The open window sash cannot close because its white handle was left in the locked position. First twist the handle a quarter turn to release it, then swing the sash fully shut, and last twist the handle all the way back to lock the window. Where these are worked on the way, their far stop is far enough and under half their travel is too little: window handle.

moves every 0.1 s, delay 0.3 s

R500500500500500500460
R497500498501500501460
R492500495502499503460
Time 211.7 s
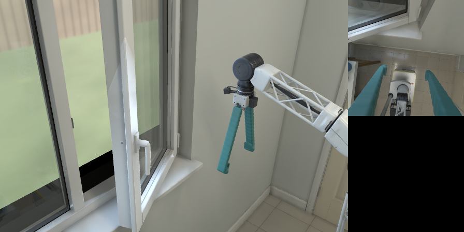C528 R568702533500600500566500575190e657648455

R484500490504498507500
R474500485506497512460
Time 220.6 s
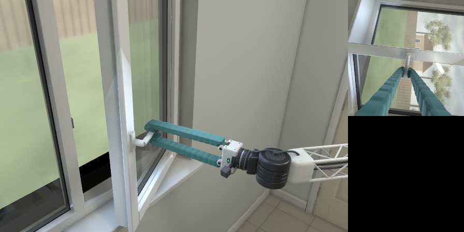C528 R477640490414501551500400502013e694651458

R461493520502509500500
R463493522503509501500
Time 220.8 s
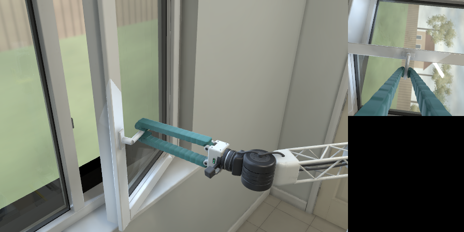C528 R471640491417502555499400502013e682649456

R466493522503509501500
R470493521503508500500
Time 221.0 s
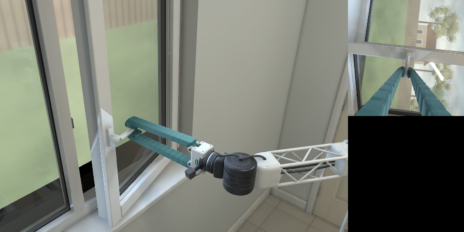C528 R460640496423502564499400502013e667648453

R475493519503506500500
R481493516503505500500
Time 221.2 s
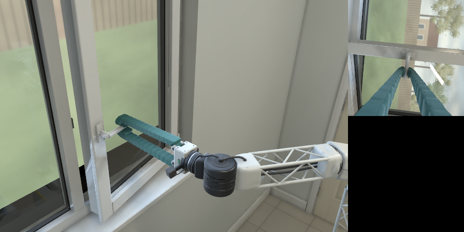C528 R452640500428502570500400502013e653648451

R487493513503503500500
R493493509502502500500
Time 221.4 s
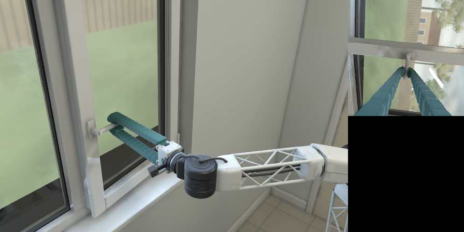C528 R444640504434502575500400502013e641649448

R497493506502501500500
hold
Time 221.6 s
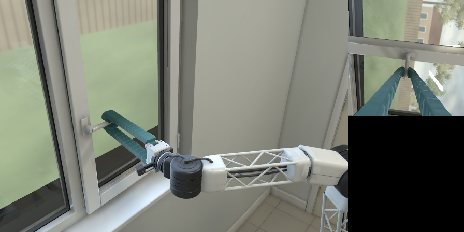C528 R439640508437502578500400502013e632650447

hold
R499496503500499501500
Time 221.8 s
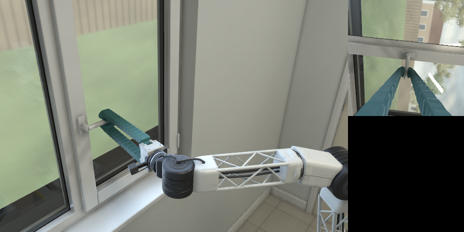C528 R437640509439501579500400502013e628651447

R499499503497500504500
R499504502492500508500
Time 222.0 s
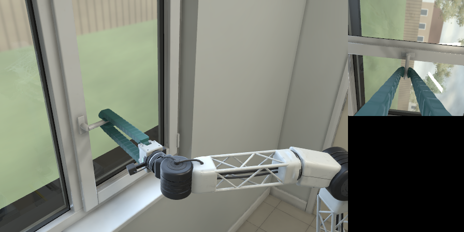C528 R437640509440501580501400502012e627651447

R498510501486500511500
R496515500482500515500
